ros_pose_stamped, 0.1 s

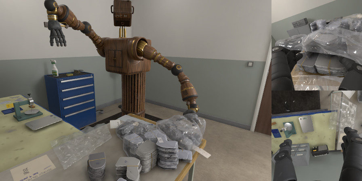R 684 3 563, -3 -1 -100, 2 100 -1, 126, tips 0 -75 145, 23 74 147, 0 74 147, -23 74 147. L 275 782 91, 99 14 -5, 12 -93 -34, 88, tips 0 61 142, 23 -45 147, 0 -45 147, -23 -45 146. Camera 1193 1117 547, -74 -61 -26, -64 77 1
right_pose: {position: {x: 0.6839, y: 0.0035, z: 0.5631}, orientation: {x: -0.011, y: -1.000, z: 0.004, w: 0.013}}
right_gripper: {position: 0.1261}
right_thumb: {thumb_x: 0.0000, thumb_y: -0.0753, thumb_z: 0.1451}
right_index: {index_x: 0.0230, index_y: 0.0736, index_z: 0.1467}
right_middle: {middle_x: 0.0000, middle_y: 0.0736, middle_z: 0.1467}
right_ring: {ring_x: -0.0230, ring_y: 0.0736, ring_z: 0.1467}
left_pose: {position: {x: 0.2747, y: 0.7820, z: 0.0907}, orientation: {x: -0.720, y: 0.075, z: -0.669, w: 0.168}}
left_gripper: {position: 0.0877}
left_thumb: {thumb_x: 0.0000, thumb_y: 0.0607, thumb_z: 0.1416}
left_index: {index_x: 0.0230, index_y: -0.0449, index_z: 0.1467}
left_middle: {middle_x: 0.0000, middle_y: -0.0446, middle_z: 0.1467}
left_ring: {ring_x: -0.0230, ring_y: -0.0447, ring_z: 0.1464}

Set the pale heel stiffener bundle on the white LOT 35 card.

right_pose: {position: {x: 0.6834, y: 0.0028, z: 0.5616}, orientation: {x: -0.011, y: -1.000, z: 0.004, w: 0.015}}
left_pose: {position: {x: 0.2737, y: 0.7782, z: 0.0912}, orientation: {x: -0.729, y: 0.060, z: -0.664, w: 0.157}}
left_gripper: {position: 0.0614}
left_thumb: {thumb_x: 0.0000, thumb_y: 0.0377, thumb_z: 0.1446}
left_index: {index_x: 0.0230, index_y: -0.0379, index_z: 0.1467}
left_middle: {middle_x: 0.0000, middle_y: -0.0386, middle_z: 0.1467}
left_ring: {ring_x: -0.0230, ring_y: -0.0387, ring_z: 0.1464}
